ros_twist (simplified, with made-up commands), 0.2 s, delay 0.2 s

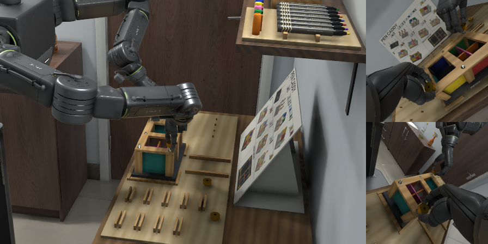R 536 -88 130, 1 2 -100, -34 94 1, 17, tips 13 24 104, 20 55 105, 5 52 105, -9 35 47, -18 35 43. L 442 93 129, -1 -1 -100, -100 0 1, 18, tips 13 -24 104, 20 -55 105, 5 -54 105, -8 -35 47, -18 -35 43. Base. Camera 726 -1442 868, -11 89 -44, 99 14 4

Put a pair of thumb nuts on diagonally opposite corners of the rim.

right_twist: {linear: {x: 0.001, y: -0.005, z: -0.014}, angular: {x: -0.01, y: 0.01, z: -0.01}}
right_gripper: {position: 0.002}
right_thumb: {thumb_x: 0.000, thumb_y: 0.000, thumb_z: 0.000}
right_index: {index_x: 0.000, index_y: 0.000, index_z: 0.000}
right_middle: {middle_x: 0.000, middle_y: 0.000, middle_z: 0.000}
right_ring: {ring_x: 0.000, ring_y: 0.000, ring_z: 0.000}
right_little: {little_x: 0.000, little_y: 0.000, little_z: 0.000}
left_twist: {linear: {x: 0.002, y: 0.000, z: -0.015}, angular: {x: 0.00, y: 0.00, z: 0.00}}
left_gripper: {position: 0.003}
left_thumb: {thumb_x: 0.000, thumb_y: 0.000, thumb_z: 0.000}
left_index: {index_x: 0.000, index_y: 0.000, index_z: 0.000}
left_middle: {middle_x: 0.000, middle_y: 0.000, middle_z: 0.000}
left_ring: {ring_x: 0.000, ring_y: 0.000, ring_z: 0.000}
left_little: {little_x: 0.000, little_y: 0.000, little_z: 0.000}
cmd_vel: {linear: {x: 0.000, y: 0.000}, angular: {z: 0.00}}
